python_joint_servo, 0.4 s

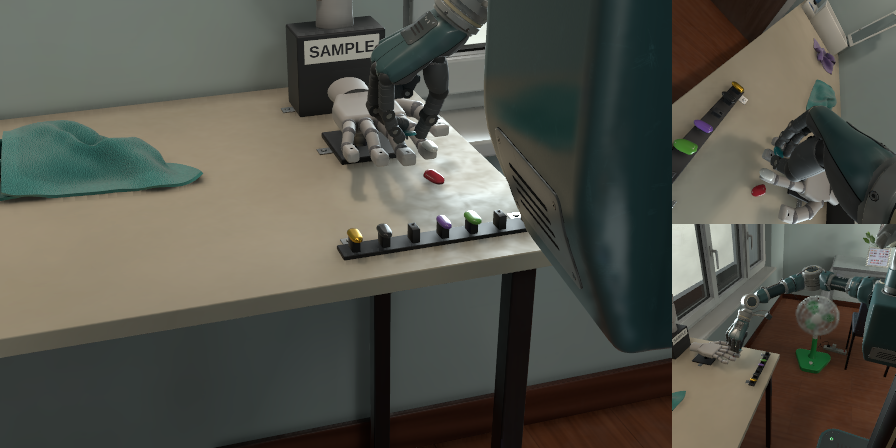R joints 87 24 -102 73 116 -46 -60, 617 40 93, 19 0 -98, -6 100 -1, 7, tips 17 29 124, 21 55 125, 5 46 118, -9 33 67, -20 34 60. Torso joints 640. Base. Camera -444 301 534, 88 -15 -46, -17 -98 -2
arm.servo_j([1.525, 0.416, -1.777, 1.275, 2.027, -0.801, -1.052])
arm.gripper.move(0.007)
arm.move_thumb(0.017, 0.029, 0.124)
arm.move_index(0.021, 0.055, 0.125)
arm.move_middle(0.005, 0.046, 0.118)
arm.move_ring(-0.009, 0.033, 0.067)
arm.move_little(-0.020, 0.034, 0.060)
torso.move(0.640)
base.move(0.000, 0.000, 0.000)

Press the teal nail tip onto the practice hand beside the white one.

arm.servo_j([1.527, 0.448, -1.817, 1.357, 1.932, -0.667, -0.970])
arm.gripper.move(0.000)
arm.move_thumb(0.017, 0.033, 0.123)
arm.move_index(0.020, 0.052, 0.123)
arm.move_middle(0.005, 0.047, 0.118)
arm.move_ring(-0.010, 0.033, 0.067)
arm.move_little(-0.019, 0.035, 0.060)
